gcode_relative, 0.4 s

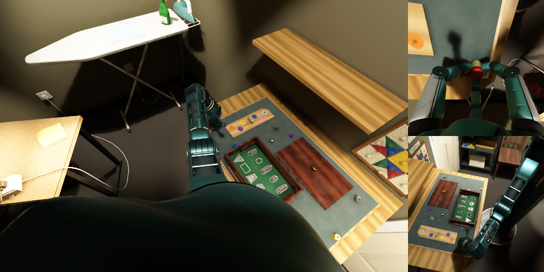R 539 214 48, -6 1 -100, -51 86 4, 22, tips 0 -19 152, 18 10 152, -16 9 152. Base. Camera 91 29 765, 47 22 -86, 43 -90 0

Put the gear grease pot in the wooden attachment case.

G91 G1 X-7.8 Y-14.3 Z21.2 A0.6 B-0.2 C1.0 S7.0
